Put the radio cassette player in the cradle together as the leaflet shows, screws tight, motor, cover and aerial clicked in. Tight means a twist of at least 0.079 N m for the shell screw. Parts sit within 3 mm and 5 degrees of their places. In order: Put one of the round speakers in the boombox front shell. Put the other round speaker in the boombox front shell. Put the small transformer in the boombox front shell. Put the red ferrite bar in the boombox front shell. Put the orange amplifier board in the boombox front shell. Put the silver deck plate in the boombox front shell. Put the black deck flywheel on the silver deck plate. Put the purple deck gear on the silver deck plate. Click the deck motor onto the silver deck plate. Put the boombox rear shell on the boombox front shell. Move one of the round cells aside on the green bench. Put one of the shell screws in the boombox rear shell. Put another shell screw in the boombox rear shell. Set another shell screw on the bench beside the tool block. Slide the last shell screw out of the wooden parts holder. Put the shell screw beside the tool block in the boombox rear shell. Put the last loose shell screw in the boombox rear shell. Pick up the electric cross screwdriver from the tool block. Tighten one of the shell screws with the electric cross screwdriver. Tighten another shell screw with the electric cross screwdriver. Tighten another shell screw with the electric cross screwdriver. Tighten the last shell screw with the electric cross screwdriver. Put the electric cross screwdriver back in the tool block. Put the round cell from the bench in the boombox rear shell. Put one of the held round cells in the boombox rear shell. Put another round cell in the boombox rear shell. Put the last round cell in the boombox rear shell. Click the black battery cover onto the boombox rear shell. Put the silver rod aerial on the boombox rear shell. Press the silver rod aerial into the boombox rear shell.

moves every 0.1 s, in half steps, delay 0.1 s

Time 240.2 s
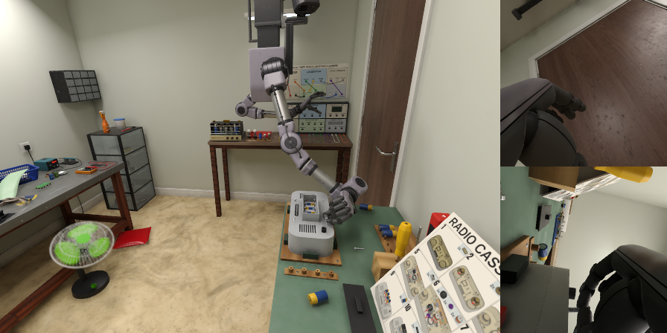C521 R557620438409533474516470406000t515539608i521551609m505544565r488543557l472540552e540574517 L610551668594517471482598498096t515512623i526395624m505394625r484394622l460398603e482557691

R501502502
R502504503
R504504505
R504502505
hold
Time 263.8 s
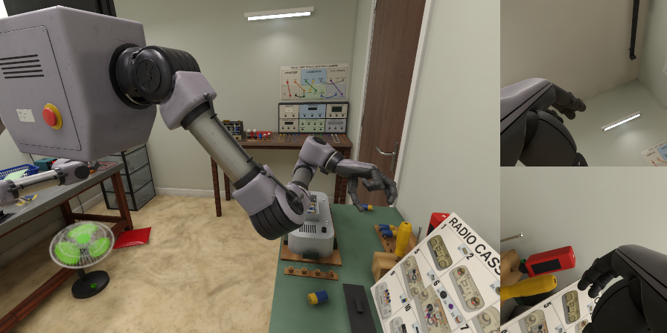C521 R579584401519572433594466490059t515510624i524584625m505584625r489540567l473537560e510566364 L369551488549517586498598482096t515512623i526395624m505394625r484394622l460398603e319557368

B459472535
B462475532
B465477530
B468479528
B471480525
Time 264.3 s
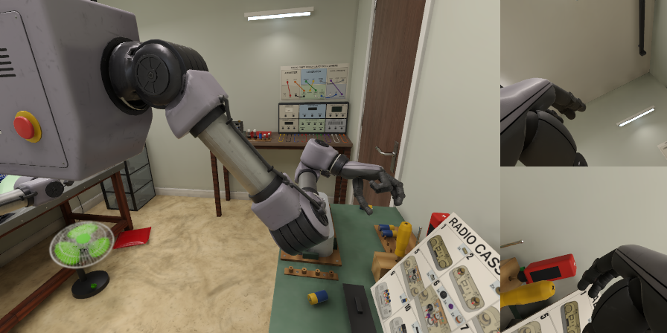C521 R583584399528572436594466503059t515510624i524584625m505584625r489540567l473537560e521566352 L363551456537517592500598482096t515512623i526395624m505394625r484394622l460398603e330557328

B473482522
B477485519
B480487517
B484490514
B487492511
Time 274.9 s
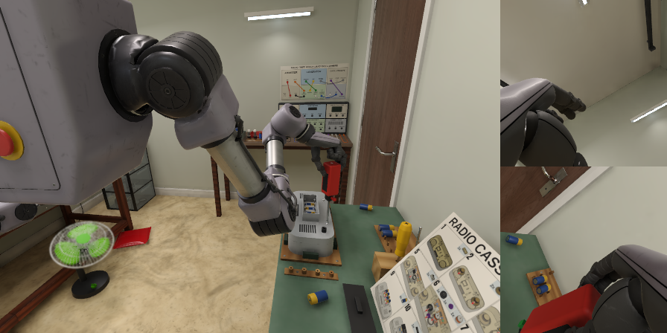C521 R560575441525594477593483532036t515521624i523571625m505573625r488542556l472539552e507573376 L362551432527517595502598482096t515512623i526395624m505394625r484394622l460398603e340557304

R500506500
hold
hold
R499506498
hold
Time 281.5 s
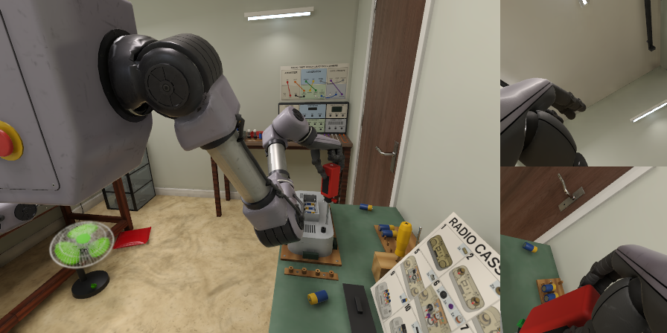C521 R559576441530594483583484553036t518520624i523571625m505571624r488543556l472540551e512574366 L362550432528517595502598482096t515512623i526395624m505394625r484394622l460398603e340557304

R500496500503476500500
R500496500502480499500t507545480i498477493m500480493
R501494502
R501492502t503544481i498475492
R501490502
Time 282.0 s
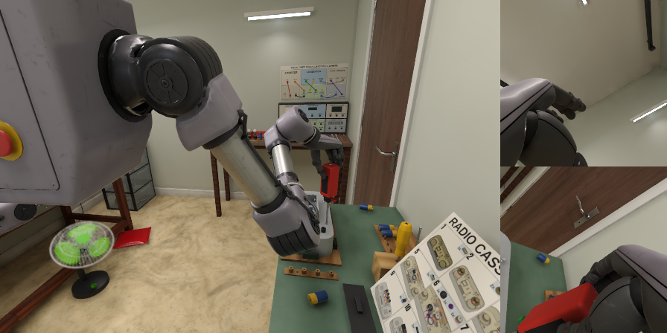C521 R559576440531594487574484565036t524521624i523572626m505570625r488543556l472540551e517573360 L362551432527517595502598482096t515512623i526395624m505394625r484394622l460398603e340557304

R501488502503500498500t501545481
hold
Rt500545481
hold
hold
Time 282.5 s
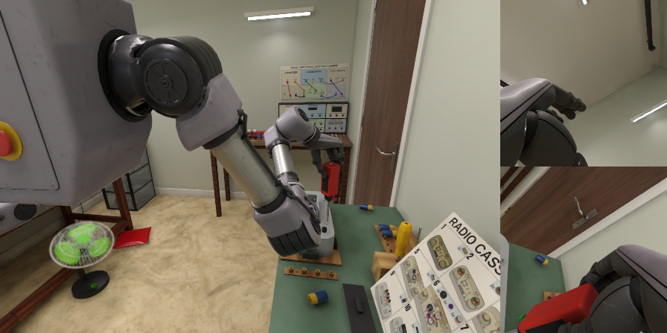C521 R560574441532594488574483565036t523521624i523572626m505570625r488543556l472540551e517572360 L362550432527517595502598482096t515512623i526395624m505394625r484394622l460398603e340557304

Rt499544481i498476492
hold
R500502500
hold
Rt500544481
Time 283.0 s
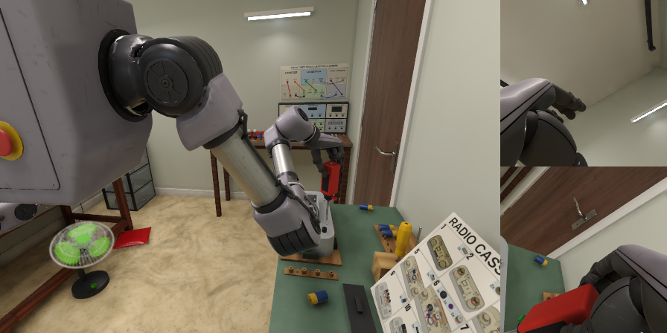C521 R559575441532594488574483565036t520521624i523572625m505571625r488543556l472540551e517573360 L362551432527517595502598482096t515512623i526395624m505394625r484394622l460398603e340557304

hold
hold
R500504500
R500508500
R500508500500492500500
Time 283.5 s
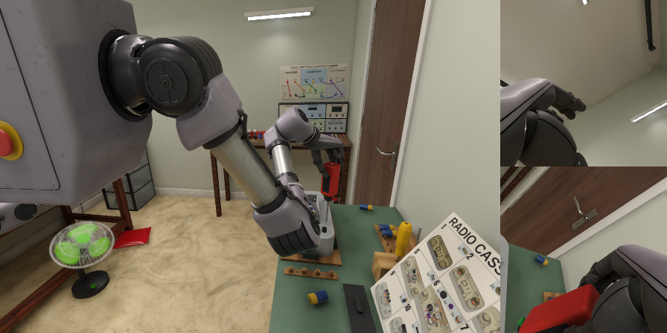C521 R559575441532594488574483565036t516521624i523572625m505572626r488543556l472540551e516573359 L362551432527517595502598482096t515512623i526395624m505394625r484394622l460398603e340557304

R499504498498486501500m500478491
R498504497498484501500
R499502498500486500500
R499500498500490500500
R499498498
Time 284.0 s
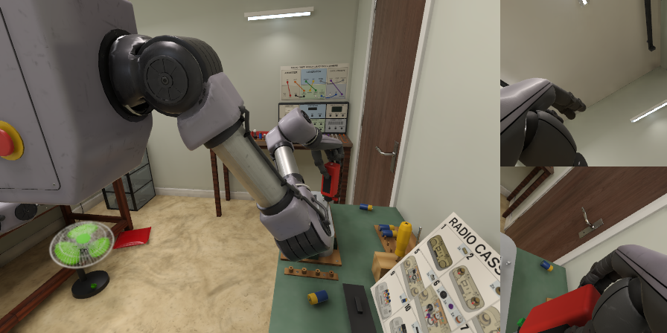C521 R559575441534594492566483573036t515521624i523571625m505572626r488543556l472540551e520571355 L362551432528517595502598482096t515512623i526395624m505394625r484394622l460398603e340557304

R500494500
R501492502
R501492502
hold
hold
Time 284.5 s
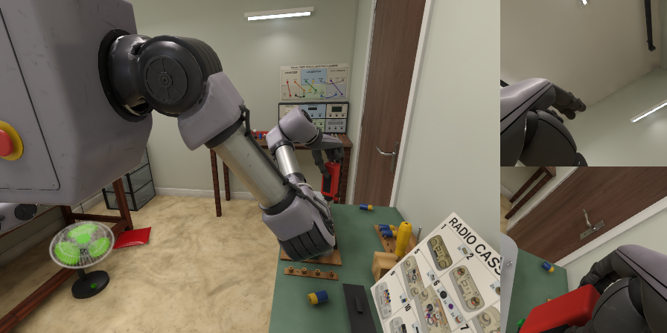C521 R559575441533594492566483574036t515521624i523571625m505572626r488543556l472540551e522570354 L362551432527517595502598482096t515512623i526395624m505394625r484394622l460398603e340557304

hold
hold
hold
R501496502
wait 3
R500488500
R501478504
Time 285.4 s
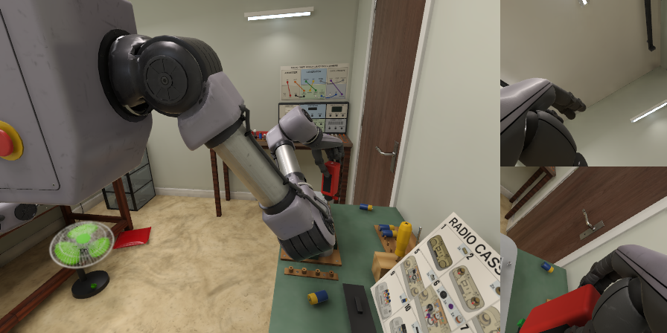C521 R559574441533594492566483574036t515521624i523571625m505572626r488543556l472540551e522570354 L362551432527517595502598482096t515512623i526395624m505394625r484394622l460398603e340557304

R504476525
R509482549
R512486573500498500500
R516486587
R517486596500498500500
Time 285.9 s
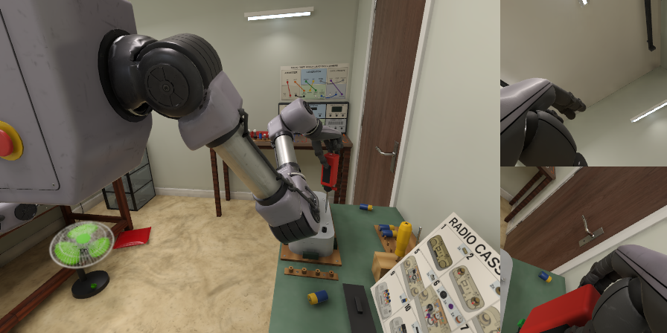C521 R562570454533594492565483574036t515521624i523571625m505572626r488543556l472540551e516570372 L362551432527517595502598482096t515512623i526395624m505394625r484394622l460398603e340557304

R517486599
R515486593502498499500
R516488587502496499500
R512496570
R508504552
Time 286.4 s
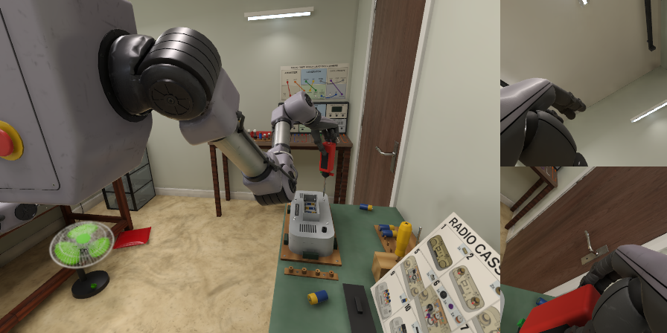C521 R567567477533594492564484575036t515521624i523571625m505572626r488543556l472540551e509562395 L362551432527516595502598482096t515512623i526395624m505394625r484394622l460398603e340557304

R504512528
R502514509
R501510502
hold
hold
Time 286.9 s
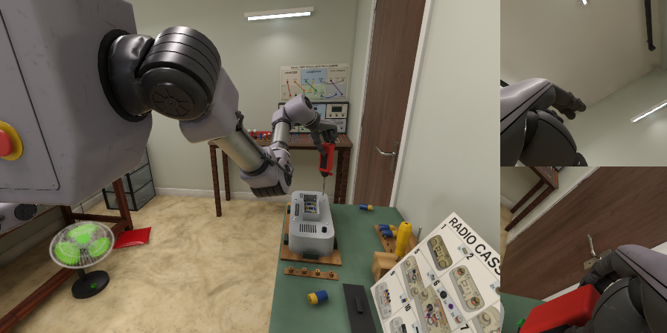C521 R567570481533594493563483575036t515521624i523571625m505572626r488543556l472540551e508561397 L362551432527517595502598482096t515512623i526395624m505394625r484394622l460398603e340557304

hold
hold
R501506502500500497500
R501514502
R501516502
R503510500499500498500t503544482m500477490
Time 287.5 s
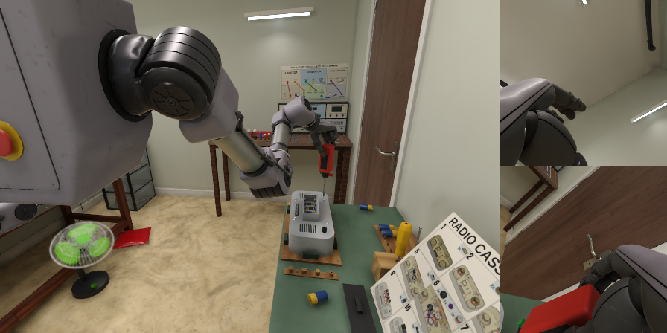C521 R567572481534594493563483575036t515521624i523571625m505572626r488543556l472540551e507561397 L362551432527517595502598482096t515512623i526395624m505394625r484394622l460398603e340557304

R501506502
R500504500
R500504500t506544481i499478493
hold
R500506500
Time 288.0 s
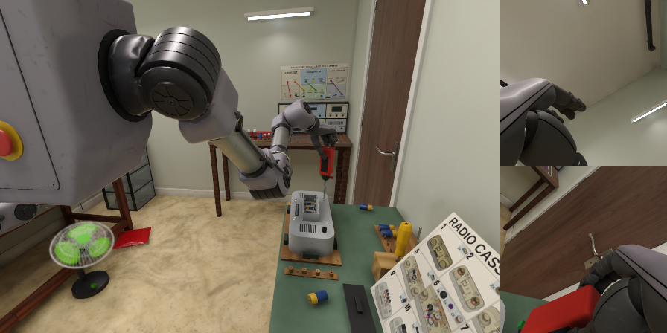C521 R568574481535593493563482576036t513520624i523571625m505572625r488543556l472540551e507562396 L362551432527517595502598482096t515512623i526395624m505394625r484394622l460398603e340557304

R500508500
hold
R499510498
hold
hold
Rt508545481
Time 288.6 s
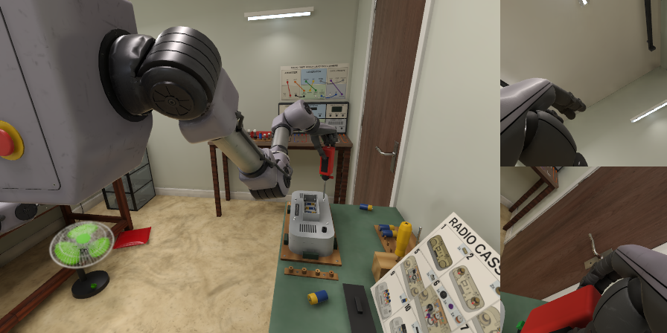C521 R568574482535593493563482576036t513520624i523571625m505572625r488543556l472540551e507562396 L362551432527516595502598482096t515512623i526395624m505394625r484394622l460398603e340557304

R498510497
hold
hold
R499512498
hold
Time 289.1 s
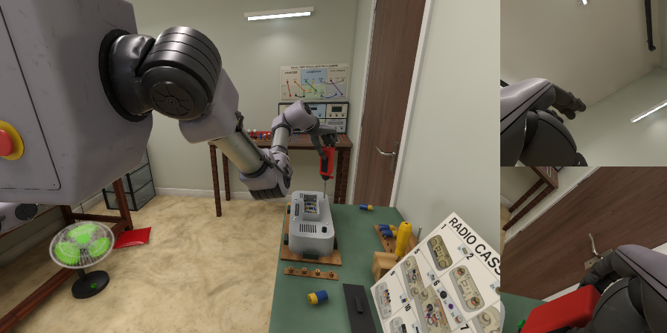C521 R568574482535593493563482576036t513520624i523571625m505572625r488543556l472540551e507562396 L362551432527516595502598482096t515512623i526395624m505394625r484394622l460398603e340557304

hold
Rt509545481
hold
hold
R499512496
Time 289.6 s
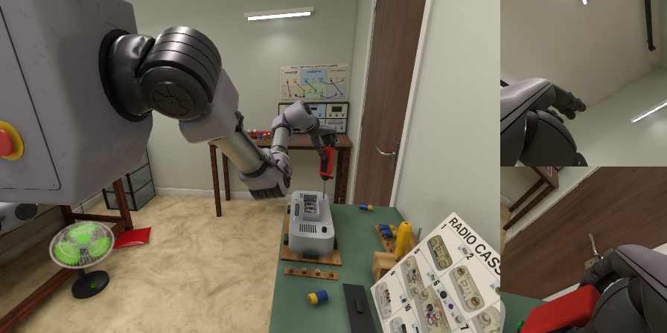C521 R568574482535593493563482576036t514520624i523571625m505572625r488543556l472540551e507562397 L362551432527516595502598482096t515512623i526395624m505394625r484394622l460398603e340557304

hold
R499512498
R499512498
hold
hold
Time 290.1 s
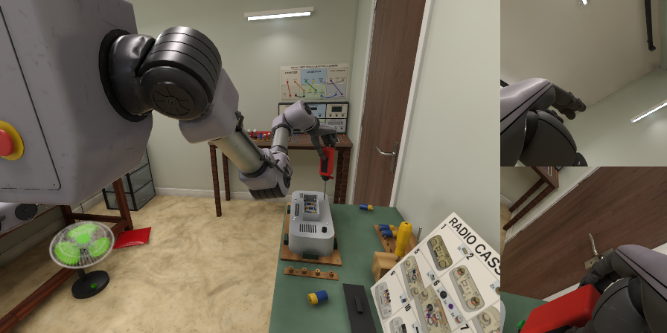C521 R568574482535593492563482576036t515520624i523571625m505572625r488543556l472540551e507562396 L362551432527516595502598482096t515512623i526395624m505394625r484394622l460398603e340557304

R499512498
R499512498
hold
hold
R498514497
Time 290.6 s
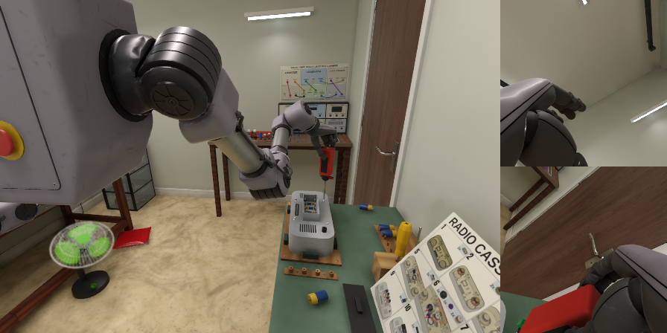C521 R568575482535593493563482576036t515520624i523571625m505572625r488543556l472540551e507562396 L362551432527516595502598482096t515512623i526395624m505394625r484394622l460398603e340557304

hold
hold
hold
hold
hold
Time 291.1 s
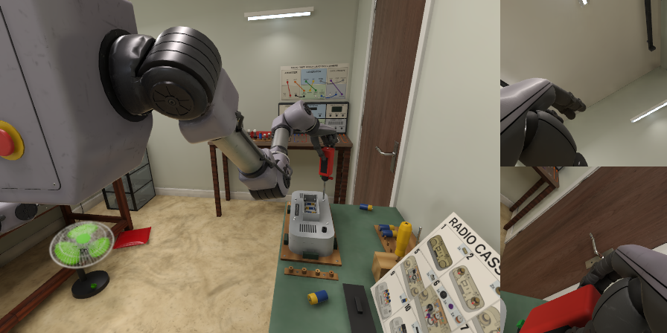C521 R568575482535593492563482576036t515520624i523571625m505572625r488543556l472540551e507562396 L362551432527516595502598482096t515512623i526395624m505394625r484394622l460398603e340557304

hold
R500514497
hold
hold
R498514497
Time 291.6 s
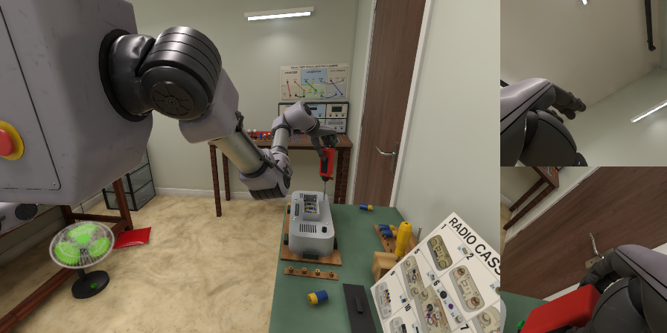C521 R568575482535593492563482576036t514520624i523571625m505572625r488543556l472540551e507562396 L362551432527516595502598482096t515512623i526395624m505394625r484394622l460398603e340557304

hold
hold
hold
hold
R499512498
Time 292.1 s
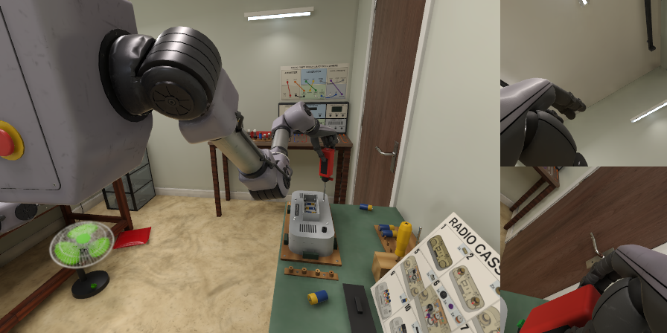C521 R568576481535593492563483576036t515520624i523571625m505572625r488543556l472540551e507562396 L362551432527516595502598482096t515512623i526395624m505394625r484394622l460398603e340557304

hold
hold
hold
hold
R499512498
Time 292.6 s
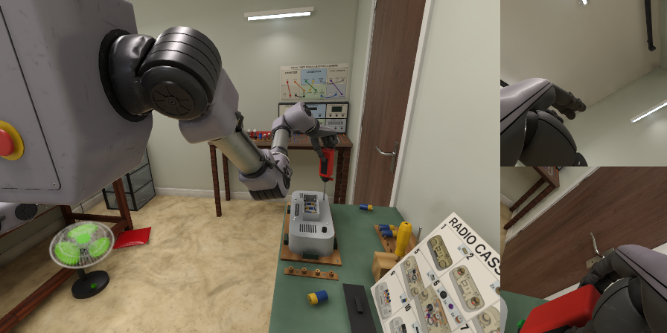C521 R568576482535593492563483576036t515520624i523571625m505572625r488543556l472540551e507562396 L362551432527516595502598482096t515512623i526395624m505394625r484394622l460398603e340557304

hold
hold
R499512496
Rt510545481
hold
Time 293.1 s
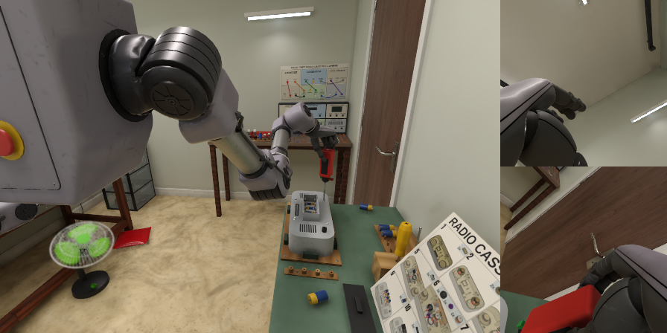C521 R568576482535593493563482576036t512520624i523570625m505573625r488543556l472540551e507563396 L362551432527516595502598482096t515512623i526395624m505394625r484394622l460398603e340557304

R499512498
hold
Rt516546480i499481494
R499510496
hold
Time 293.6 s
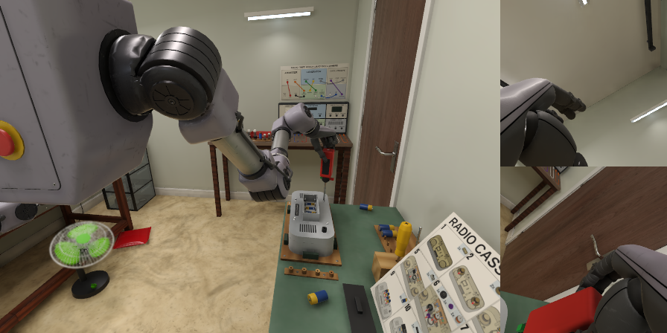C521 R568576482536593494561482577036t509520624i522568624m505573625r488543556l472540551e507563395 L362551432527516595502598482096t515512623i526395624m505394625r484394622l460398603e340557304

Rt518547480i499482495
hold
hold
R498506497t518547479
R498500497
R498498497501500502500
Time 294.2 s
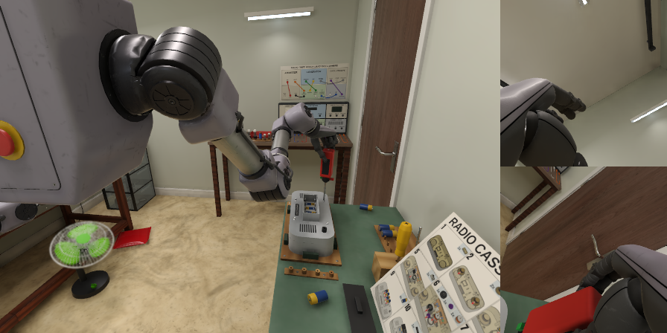C521 R568576481536593493561482577036t511519624i522569624m505572625r488543556l472540551e507563395 L362551432527516595502598482096t515512623i526395624m505394625r484394622l460398603e340557304

R499496498501492502500
R499494498501488502500t517547478
R499494498500484500500
R500494500502482499500
R498494501503482500500t513546479i498479493
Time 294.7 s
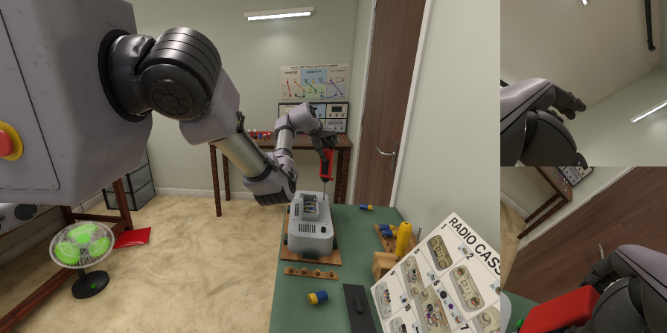C521 R568576481536593497550483585036t517520624i523570625m505572625r488543556l472540551e510564392 L362551432528517595502598482096t515512623i526395624m505394625r484394622l460398603e340557304

R498494501503486500500
R500494503503488500500t509546480i498478493
R500492503
R501490502t506546480m499480491
R501488502
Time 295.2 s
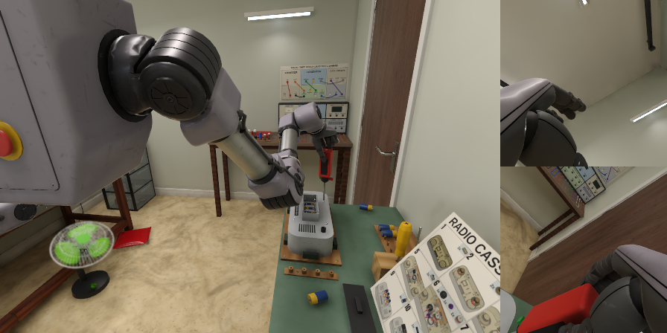C521 R567576481535594502539484591036t522520624i523571625m505570625r488543556l472540551e514564388 L362551432527517595502598482096t515512623i526395624m505394625r484394622l460398603e340557304

R502486503t504546480
hold
hold
R501492504t503546480
R501498504503500498500
R501500502502494499500
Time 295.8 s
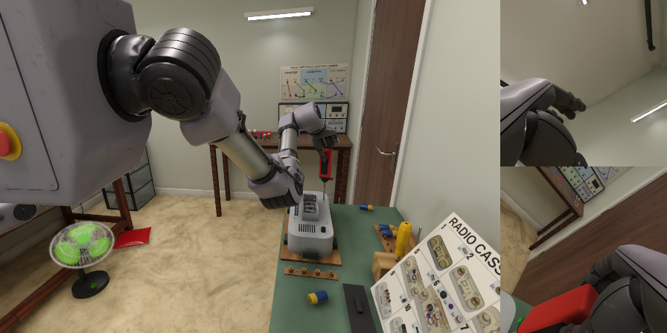C521 R567576481535594502539483590036t520520624i523571625m505571625r488543556l472540551e513564388 L362550432527517595502598482096t515512623i526395624m505394625r484394622l460398603e340557304

R501498502503486500500
R500496500503484500500t503545481
R500498500502486499500
R502498499
R500496500t501545481
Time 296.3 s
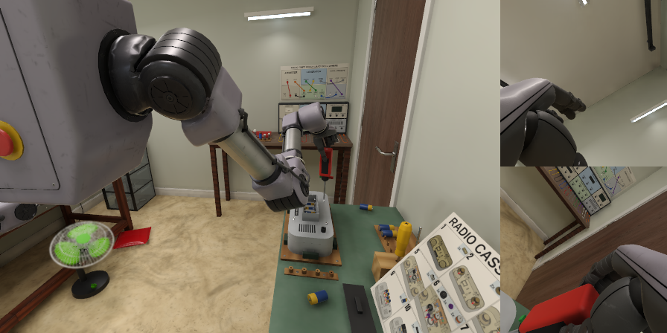C521 R567575481535593506529483594036t520520624i523571625m505570625r488543556l472540551e516564386 L362551432527517595502598482096t515512623i526395624m505394625r484394622l460398603e340557304

R500494500
R500494500
R500494500
R500496500
Rt501545481
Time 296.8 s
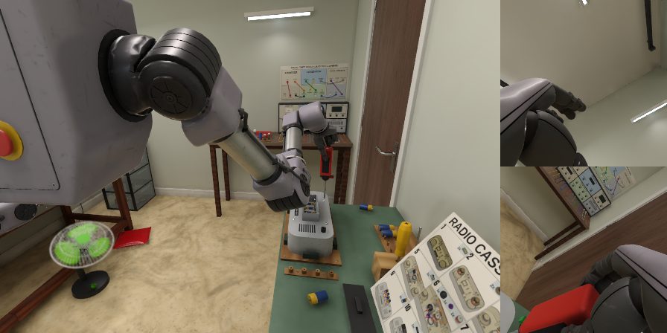C521 R567574481535593507529482594036t519520624i523571625m505571625r488543556l472540551e517564386 L362551432527517595502598482096t515512623i526395624m505394625r484394622l460398603e340557304

hold
R500496500
R500486500
R496472501500498500500
R481458502500496500500
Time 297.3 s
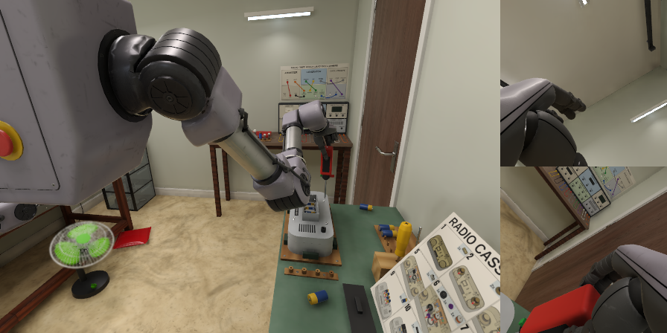C521 R567572481535593507529482594036t516520624i523571625m505572625r488543556l472540551e517563386 L362551432527517595502598482096t515512623i526395624m505394625r484394622l460398603e340557304

R463450504500494500500
R437446507500492500500
R419450508500490500500
R412480508500490500500
R412514508498490501500
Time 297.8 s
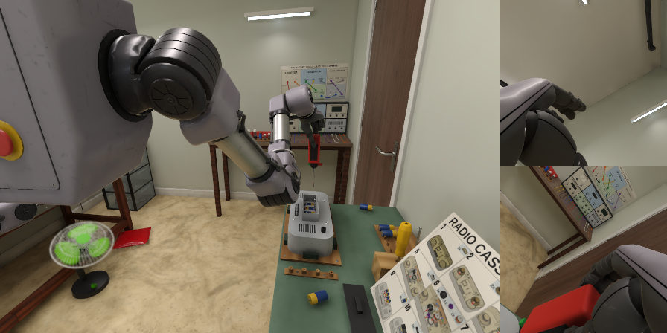C521 R550561483535593510521482596036t516520624i523571625m505572625r488543556l472540551e508565392 L362551432527516595502598482096t515512623i526395624m505394625r484394622l460398603e340557304

R430538505498492501500
R450538504500494500500
R474532503
R491522502
hold
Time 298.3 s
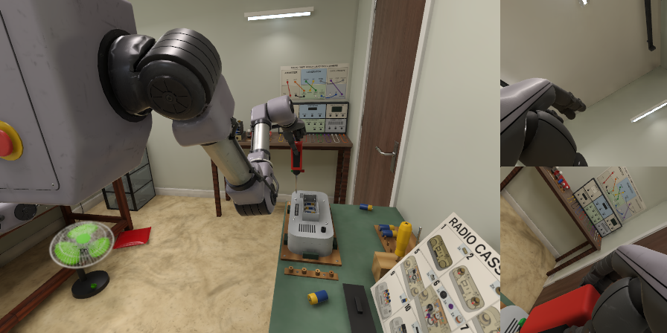C521 R539569484534593511517482597036t516520624i523571625m505572625r488543556l472540551e498570390 L362551432527517595502598482096t515512623i526395624m505394625r484394622l460398603e340557304

R502502499t503545481i499478493
hold
hold
hold
R501506502498500504500
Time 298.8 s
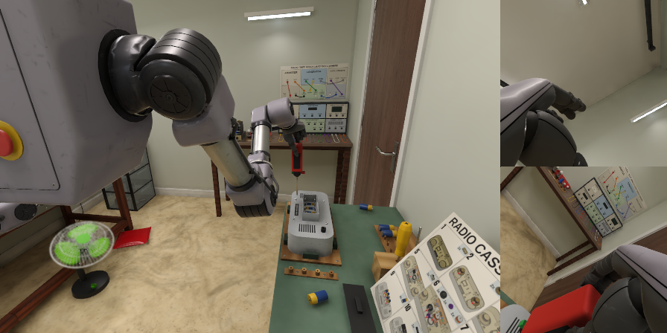C521 R539570484534593511517483597036t514520624i523571625m505572625r488543556l472540551e498570390 L362551432527517595502598482096t515512623i526395624m505394625r484394622l460398603e340557304

R502514503498500507500
R502516503499500506500
R501512502
R500506500
R500502500
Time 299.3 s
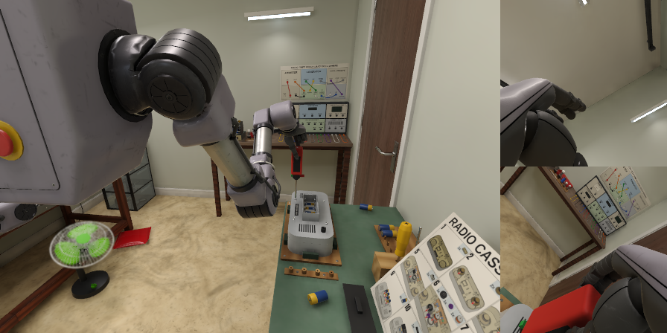C521 R539574484531595510518484597036t514521624i523571625m505572625r488543556l472540551e499570389 L362551432527517595502598482096t515512623i526395624m505394625r484394622l460398603e340557304

R501502502
R500504500
R500504500
R500504500
R500506500
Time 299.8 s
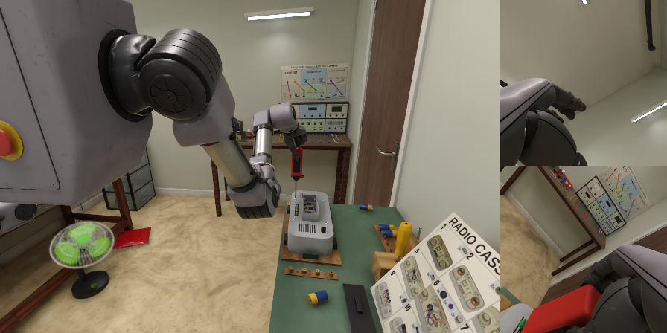C521 R539574484531595510518484597036t514521624i523571625m505572625r488543556l472540551e499571389 L362551432527517595502598482096t515512623i526395624m505394625r484394622l460398603e340557304

R499508498
hold
Rt507544481
R499508498
hold
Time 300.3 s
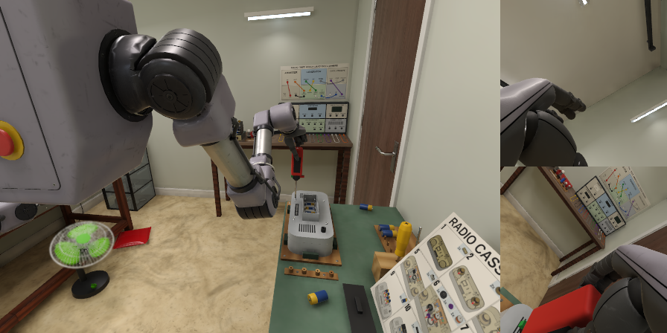C521 R539574484531594511518483597036t513521624i523571625m505573625r488543556l472540551e499571388 L362551432527516595502598482096t515512623i526395624m505394625r484394622l460398603e340557304

hold
hold
R499508498
hold
hold
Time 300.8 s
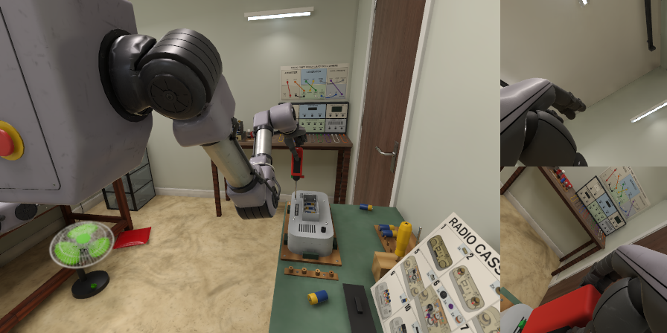C521 R539575484531594511518483597036t514521624i523571625m505572625r488543556l472540551e499571388 L362551432527516595502598482096t515512623i526395624m505394625r484394622l460398603e340557304

R499508498
Rt508544481
hold
R499508498
hold
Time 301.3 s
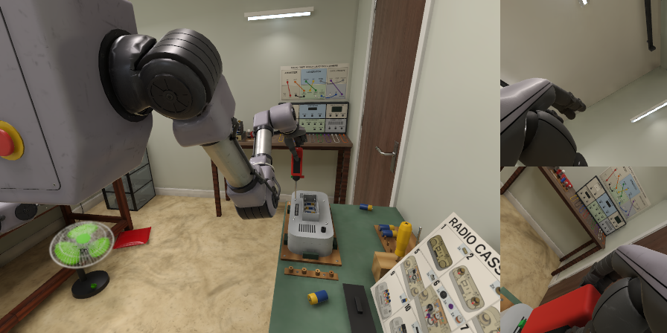C521 R539575484531594510518483597036t515521624i523571625m505572625r488543556l472540551e499571388 L362551432527516595502598482096t515512623i526395624m505394625r484394622l460398603e340557304

R499510498
hold
hold
R499510498
hold
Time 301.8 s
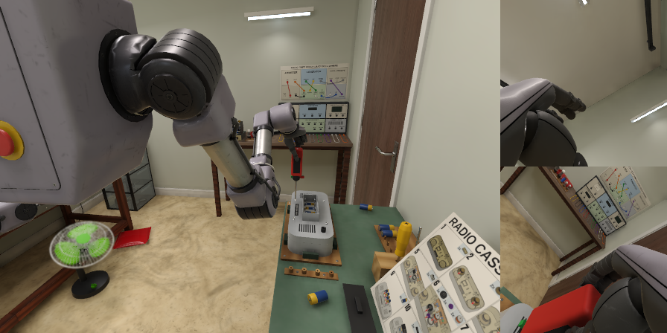C521 R539575484531594510518484597036t515521624i523571625m505572625r488543556l472540551e499571388 L362551432527516595502598482096t515512623i526395624m505394625r484394622l460398603e340557304

hold
R499510498
hold
R499510498
hold
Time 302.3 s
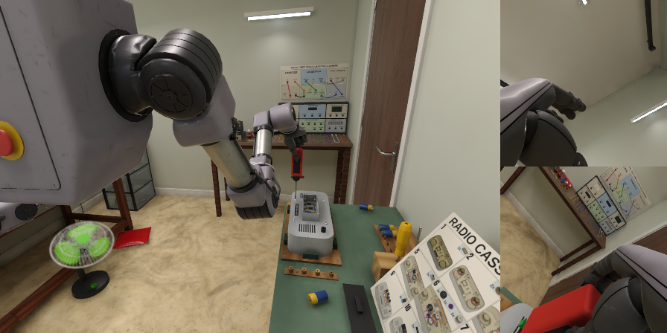C521 R539575484531594510518484597036t515521624i523571625m505572625r488543556l472540551e499571388 L362551432527516595502598482096t515512623i526395624m505394625r484394622l460398603e340557304

R499510498
hold
hold
hold
R499510498
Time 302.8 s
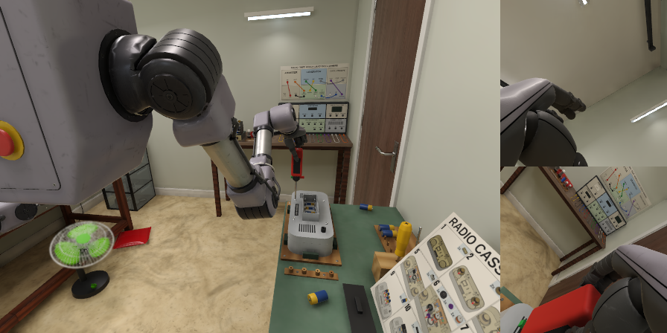C521 R539575484531594510518484597036t515521624i523571625m505572625r488543556l472540551e499571388 L362551432527516595502598482096t515512623i526395624m505394625r484394622l460398603e340557304

hold
R499512498
hold
hold
hold
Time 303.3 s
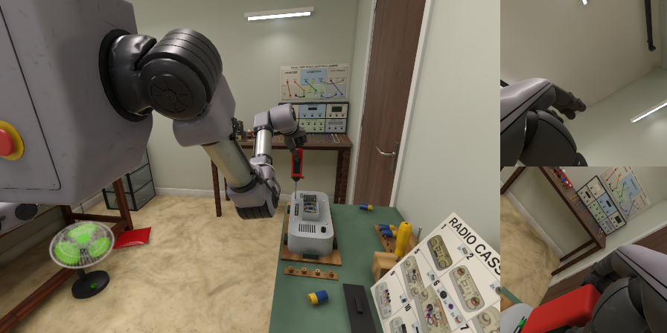C521 R539576484531594510518484597036t515521624i523571625m505572625r488543556l472540551e499571388 L362551432527516595502598482096t515512623i526395624m505394625r484394622l460398603e340557304

R498512497
hold
hold
R499512498
hold
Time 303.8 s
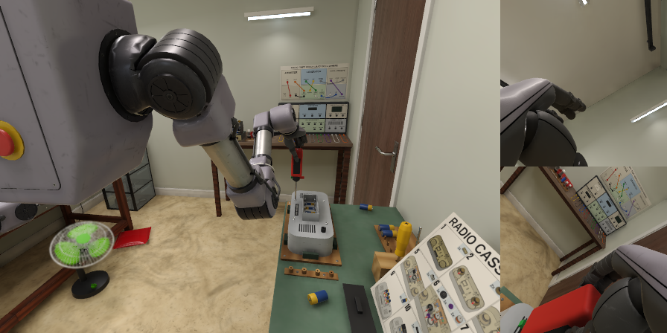C521 R539576484531594510518483597036t515521624i523571625m505572625r488543556l472540551e499571388 L362551432527516595502598482096t515512623i526395624m505394625r484394622l460398603e340557304

R499512498
R498512497
R498512497t508544481
hold
R499514498
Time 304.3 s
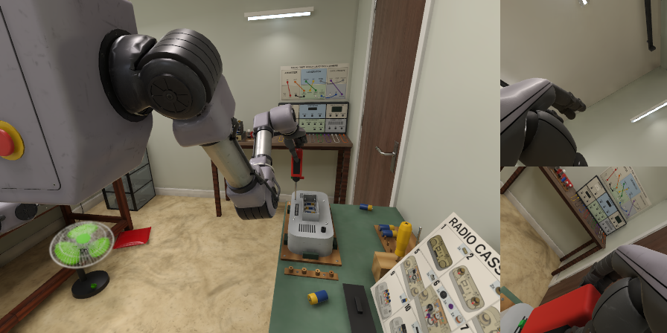C521 R539576484531594510518484597036t516521624i523571625m505572625r488543556l472540551e499571388 L362551432527516595502598482096t515512623i526395624m505394625r484394622l460398603e340557304

hold
hold
R498514497
hold
hold
